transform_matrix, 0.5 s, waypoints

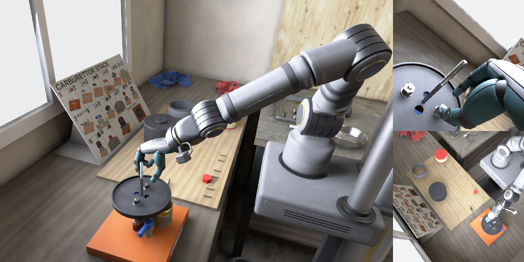R 442 286 992, 12 11 -99, 99 -10 11, 13, tips 13 21 104, 12 56 105, 5 37 62. Base. Camera 209 779 1430, 21 -84 -49, -95 -29 9
matrix: 0.091 0.988 0.123 0.442 0.988 -0.104 0.111 0.286 0.122 0.111 -0.986 0.992; gripper: 0.013; thumb: 0.013 0.021 0.104; index: 0.012 0.056 0.105; middle: 0.005 0.037 0.062
base: 0.000 0.000 0.000

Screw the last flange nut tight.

matrix: -0.002 0.999 0.048 0.442 0.993 -0.004 0.121 0.287 0.121 0.048 -0.992 0.986; gripper: 0.009; thumb: 0.013 0.024 0.104; index: 0.013 0.056 0.105; middle: 0.005 0.036 0.062
